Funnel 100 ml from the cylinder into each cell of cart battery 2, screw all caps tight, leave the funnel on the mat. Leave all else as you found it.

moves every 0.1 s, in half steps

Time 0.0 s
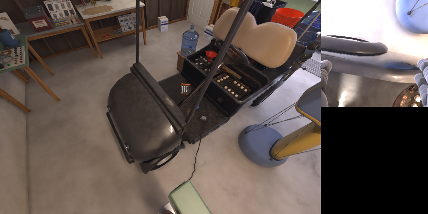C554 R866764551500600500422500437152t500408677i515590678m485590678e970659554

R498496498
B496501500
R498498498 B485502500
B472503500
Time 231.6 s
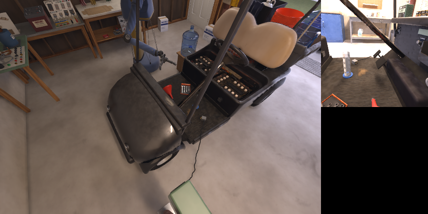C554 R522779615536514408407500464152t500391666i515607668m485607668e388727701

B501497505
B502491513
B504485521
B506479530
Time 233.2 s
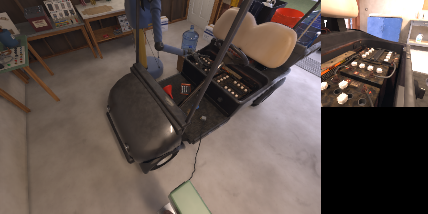C554 R655779648579514440440500420152t500391666i515607668m485607668e496727651

B509470544
B507475536
B505480528
B504486519
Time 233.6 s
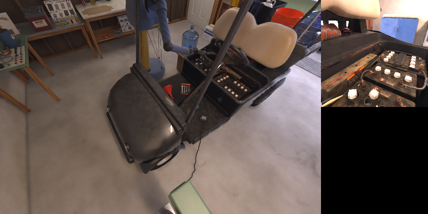C554 R680779664585514450449500414152t500391666i515607668m485607668e521727649

B502493510
hold
hold
hold
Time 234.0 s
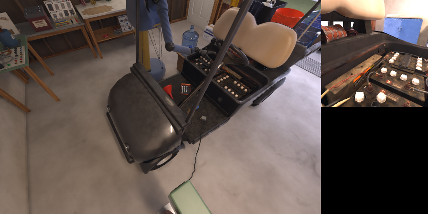C554 R683778667586514451451500413152t500391666i515607668m485607668e525727649

hold
hold
hold
R502492502500502500500
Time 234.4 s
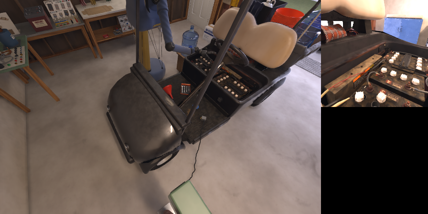C554 R683779667586514451451500413152t500391666i515607668m485607668e525727649

R506488501500504502500e500512510
R510486500501504504500e497518514
R512482500501506506500e497522518
R516478501500508508500e499526524
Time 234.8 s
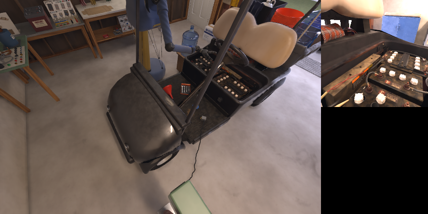C554 R685777667584517448448499415152t500391666i515607668m485607668e525730652

R516476501502508509500e498530530
R518472499504508511500e498534534
R517470495504508513500e499538538
R516470493504508513500e502540543
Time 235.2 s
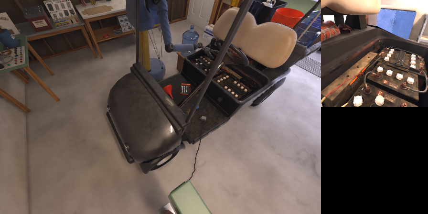C554 R690772666579525444443496418152t500391666i515607668m485607668e525738659

R516468493505508515500e502544551
R512466492507508518500e503546558
R506466491506506520500e505546562
R502468488508504520500e506548566
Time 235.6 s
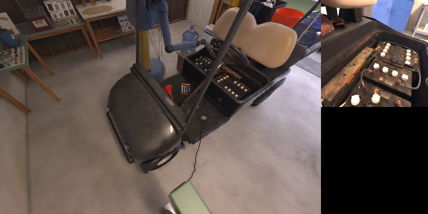C554 R692766664571538441439491421152t500391666i515607668m485607668e526747671

R497472485508502520500e507548573
R491474484510500522500e510548577
R485478485510500522500e511546581
R476484487512496523500e514544586
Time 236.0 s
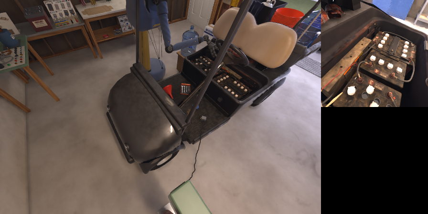C554 R691762660563554444441487420152t500391666i515607668m485607668e527757687

R470490488512494523500e513540590
R465494489512492521500e515536590
R461500493512490521500e518532589
R454508493512490521500e520528587
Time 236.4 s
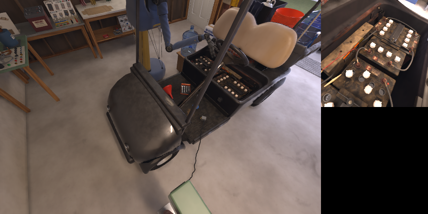C554 R683762658556569455449485415152t500391666i515607668m485607668e529766706

R451512499513488519500e520522585
R448514504513486519500
R448518506513486519500
R447522510513486517500
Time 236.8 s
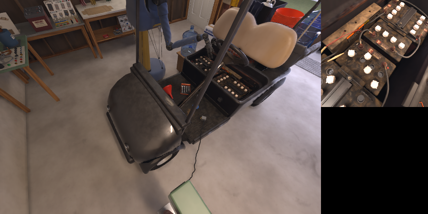C554 R672766659550581468461488409152t500391666i515607668m485607668e532770725

R446524514513486515500
R450524517512486512500
R454522518510486512500
R456522518510486510500
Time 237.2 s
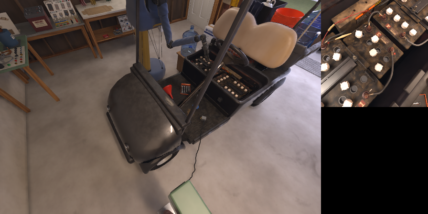C554 R660773663545588482473493404152t500391666i515607668m485607668e535772742

R460520519511488508500
R466516518509490508500
R471514515505492507500
R475510512505492505500
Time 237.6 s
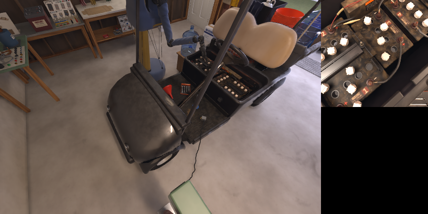C554 R653778667541591491482499402152t500391666i515607668m485607668e537772751

R482506509
R491500506502498502500
hold
hold
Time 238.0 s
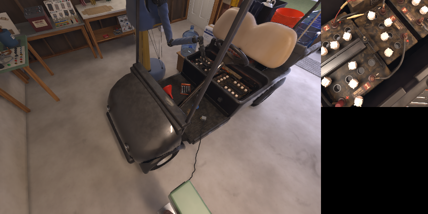C554 R650779669540592494485500401152t500391666i515607668m485607668e537772753

R498498500
hold
R498496502
hold
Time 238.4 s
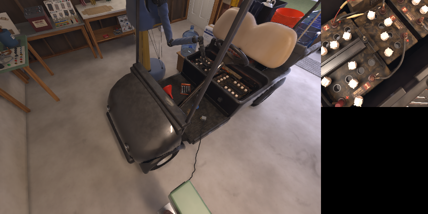C554 R650779669540592494485500401152t500391666i515607668m485607668e537772753

hold
R500496502
hold
hold
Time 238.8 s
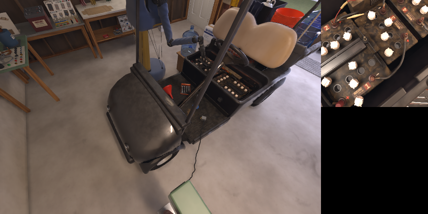C554 R650779669540592494485500401152t500391666i515607668m485607668e537772753

hold
Rt500501501i500499500
Rt500504504i500496503m500496503
Rt500510507i500490506m500490506
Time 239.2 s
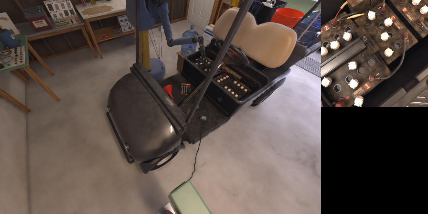C554 R650779669540592494485500401152t500392667i515606668m485606668e537772753

Rt500514509i500487509m500486509
Rt500513507i500487508m500487508
hold
hold
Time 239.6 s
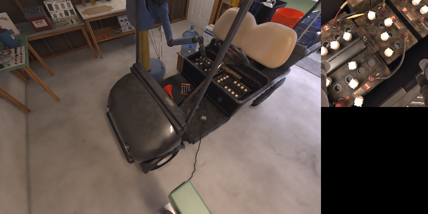C554 R650779669540592494485500401152t500407676i515592677m485592677e537772753

hold
hold
R494506509501504504500t500507500i500493500m500492500
R488514518502508511500t500512500i500488500m500488500
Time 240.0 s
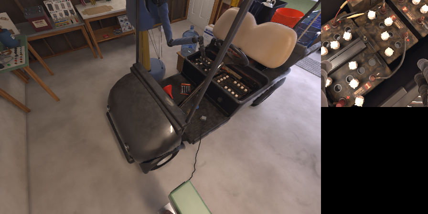C554 R650780670538592494483500401152t500410677i515589678m485589678e535773751

R486518520504510513500t500512500i500489500m500489500
R486518520504510513500t500509500i500490500m500489500
R488516520504510511500t500507500i500489500m500489500
R488516520504510511500t500506500i500489500m500489500
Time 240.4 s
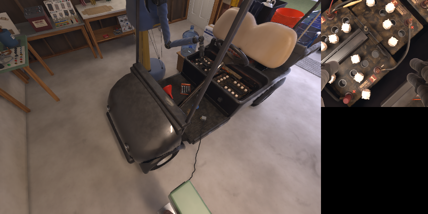C554 R647784674529596493475500403127t500424677i515574679m485573678e527774741

R488518522504510513500t500506500i500490500m500489500
R488518520504510513500t500506500i500489500m500489500
R488518518506510511500t500507500i500489500m500489500
R490518520506510511500t500508500i500489500m500489500
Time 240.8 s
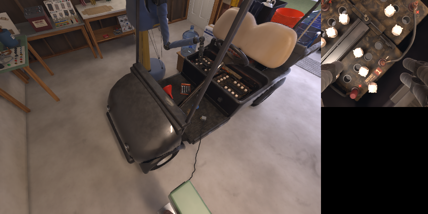C554 R645789678519598494467500406106t500431677i515560679m485560678e523774733

R490518520504512511500t500509500i500489500m500489500
R488518518504512509500t500509500i500489500m500489500
R488518520505512507500t500509500i500489500m500488500
R488518520505512507500t500509500i500488500m500488500
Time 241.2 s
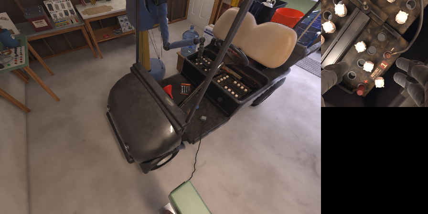C554 R643794683511599495458500409083t500442677i515548679m485547678e521773729

R488518520505512507500t500509500i500488500m500488500
R488520520504512509500t500510500i500489500m500495500
R490520519504510509500t500511500i500494500m500494500
R491520517505510507500t500512500i500496500
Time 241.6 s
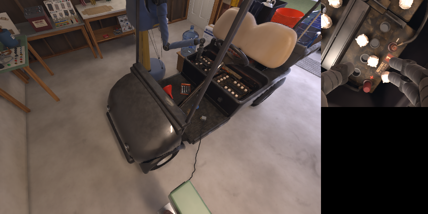C554 R640800687504600498450500413060t500454677i515535679m485537678e520773727

R491520515505512507500t500508500m500499500
R491522513503510507500t500506498i500494498m500493498
R494524509t500504500i500500499m500499500
R497526506t500506499i500496499m500495499
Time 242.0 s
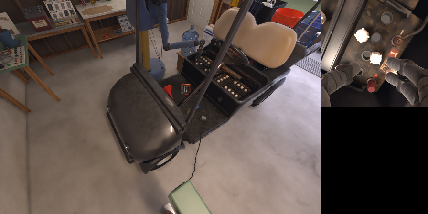C554 R639805690500600500445500417046t500463676i515531677m485532677e520773727

R497526504t500513497i500492498m500491498
R498526502t500501500i500502500m500501500
R498526502i500504501m500504501
R498524502
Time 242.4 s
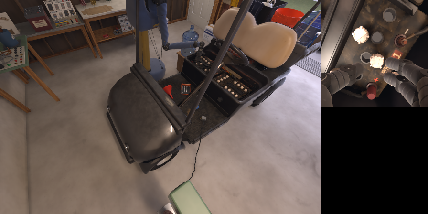C554 R639812690500600500445500417040t500468676i515531677m485530677e519774730

R498512500
hold
hold
R498508498
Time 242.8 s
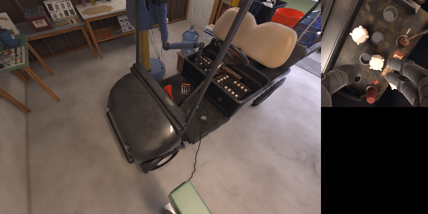C554 R639814690500600500445500417045t500466676i515533678m485533678e519774731

R499520494
R499526496
R498524500
R498512500
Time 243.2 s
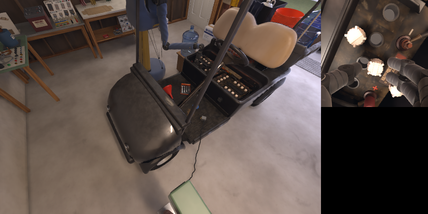C554 R639820689500600500445500417045t500466676i515533678m485533678e519775733

R498500500
hold
hold
hold
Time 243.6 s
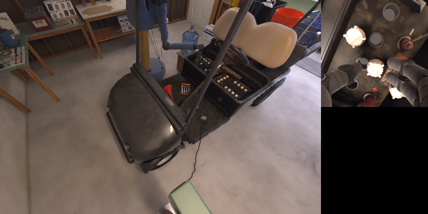C554 R639820689500600500445500417045t500466676i515533678m485533678e519775733

hold
R498498500
hold
hold
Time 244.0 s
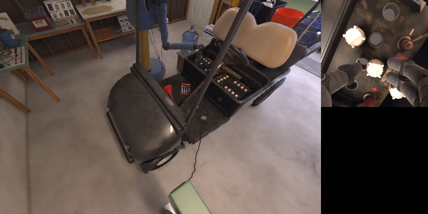C554 R639821689500600500445500417045t500466676i515533678m485533678e519775733

hold
Rt500508500i500492500m500491500
Rt500511500i500488500m500488500
Rt500511500i500488500m500488500
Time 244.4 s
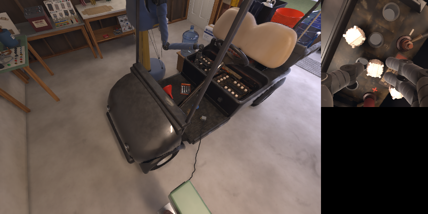C554 R639820689500600500445500417033t500471676i515527678m485527678e519775733

Rt500507500i500493500
Rt500507498i500495498m500494498
Rt500515494i500490496m500488495
Rt500522490i500484493m500482492
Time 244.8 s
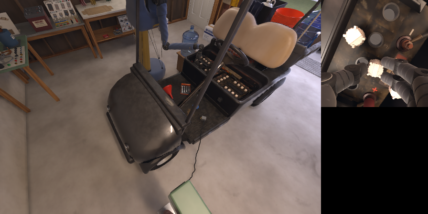C554 R639820689500600500445500417022t500477676i515521677m485522678e519775733

hold
Rt500523490i500483494m500481493
hold
hold
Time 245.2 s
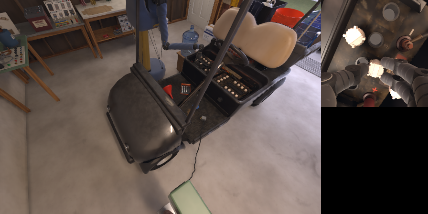C554 R639820689500600500445500417020t500478675i515520677m485521677e519775733

hold
R503488496500504500500
R506472491500510500500
R523468474500528500500
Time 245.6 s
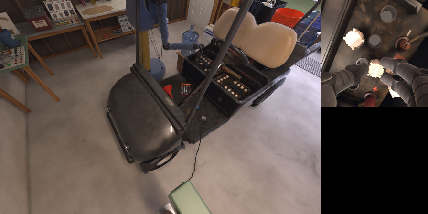C554 R640818688500600500442500419020t500478675i515520677m485521677e520774732

R549478448500558500500
R566488431500580500500t500524489i500482493m500479492
R571496428500584500500
R556502441500568500500
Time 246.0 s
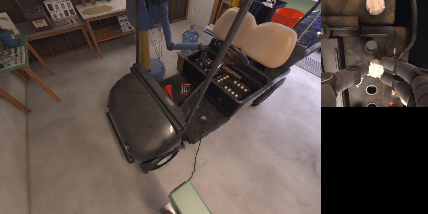C554 R653816674500600501408500461020t500478675i515520677m485521677e536768721

R533512466498542500500
R513512486496520497500
R503504496
hold
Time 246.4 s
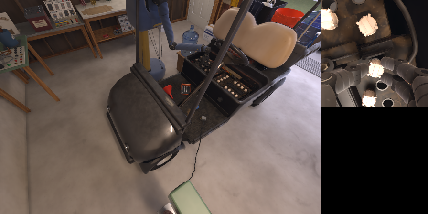C554 R658819669500600500402500481020t500478675i515520677m485521677e543766720

hold
R500496498
R501496496
R501500496
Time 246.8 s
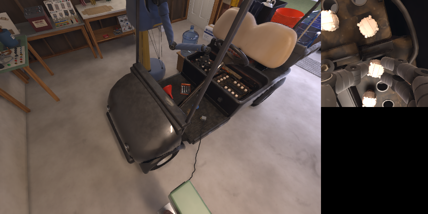C554 R658819669500600500402500480020t500478675i515520677m485521677e543766720

R500504500
R498508502
R498512500
R498512500
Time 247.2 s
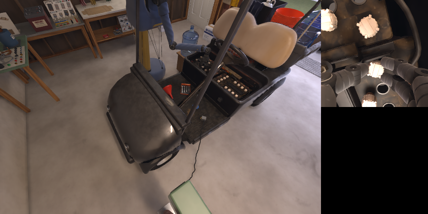C554 R658821669500600500402500480020t500478675i515520677m485521677e543766722

R498512500
hold
R498512500
hold
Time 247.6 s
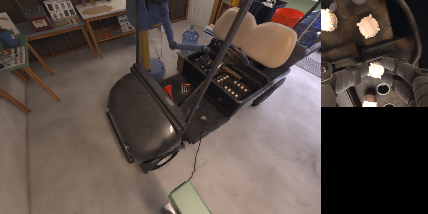C554 R658821669500600500402500480020t500479675i515520677m485521677e544766722

hold
R496496499
R496482499
R498480500
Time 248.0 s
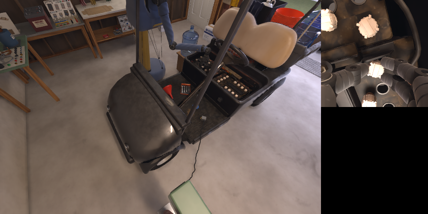C554 R658820669500600500402500480020t500479675i515520677m485521677e543766721

hold
hold
hold
R499496504
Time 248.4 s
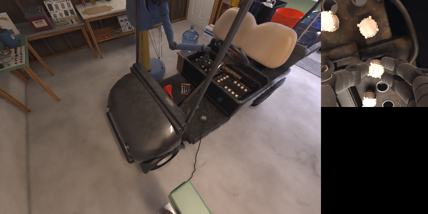C554 R658819669500600500402500480020t500479675i515520677m485521677e543766720

R499498506
R497500504
R498502502
R498508502
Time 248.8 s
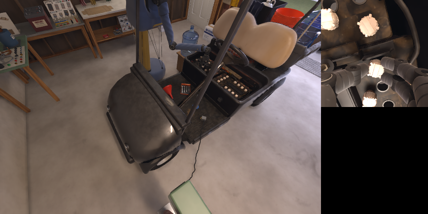C554 R658820670500600500402500480020t500479675i515520677m485521677e543766721

R498512502
R498512500
R500508500
R500504502
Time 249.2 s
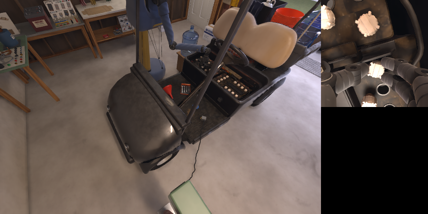C554 R658823670500600500402500480020t500479675i515521677m485522677e543766723

hold
hold
Rt500512496i500490497m500489497
Rt500499500i500499500m500499500
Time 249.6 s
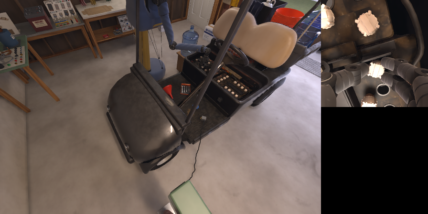C554 R658823670500600500402500480020t500479675i515521677m485522678e543766722

Rt500498500i500501500m500501500
Rt500497500i500502500m500502500
Rt500497500i500503500m500503500
Rt500497500i500503500m500503500
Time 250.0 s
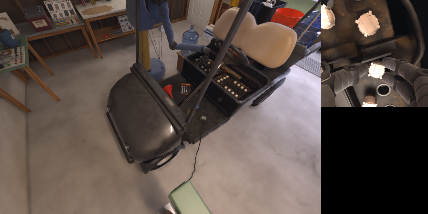C554 R658823670500600500402500480026t500475675i515524677m485525678e543766722

Rt500499500i500503500
R498496500t500499500
R496496501500484500500i500501500
R491494506500458500500
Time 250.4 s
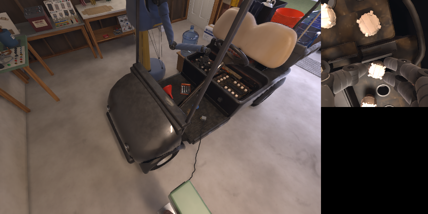C554 R658823670500600500403500475030t500474675i515526678m485527678e543767723

R488494508500440500500t500498500i500501500m500501500
R487494506500432500500t500497501
R487496504500448500500
R491498502500478498500t500498501i500501500
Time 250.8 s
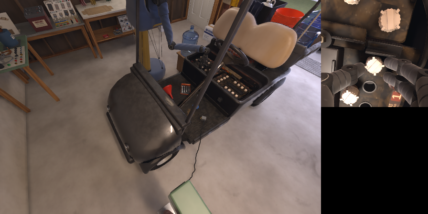C554 R655823671500600500424499436033t500472676i515527678m485528678e539768725

hold
R500496502500500500500
Rt500499500m500501500
hold
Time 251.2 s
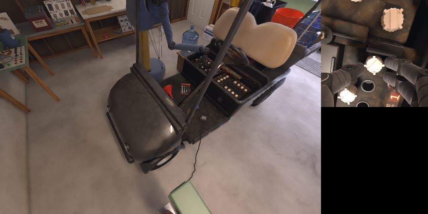C554 R655823671500600500425500434034t500471676i515528678m485528678e539769726

Rt500504500i500496500m500495500
Rm500495500
Rm500495500
Rt500499500i500496500m500495500
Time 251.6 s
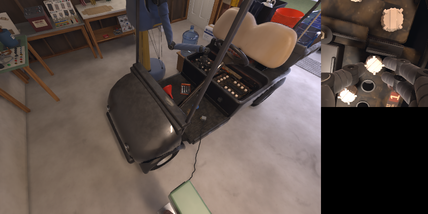C554 R655823671500600500425500434028t500474676i515525678m485524678e539769726

Ri500496500m500495500
Rt500501500i500501500m500499500
Rt500511497i500494498m500494498
Rt500521493i500486495m500488495
